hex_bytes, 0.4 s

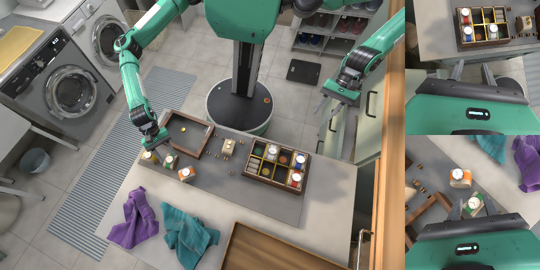R -244 780 288, 31 79 -53, -86 0 -51, 50. L 385 687 400, -36 82 -45, -78 0 63, 43. Camera 884, -10 89 44, 99 12 0

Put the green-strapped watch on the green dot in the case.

7E17FD81E8118087FB8C58018008008008008009C9
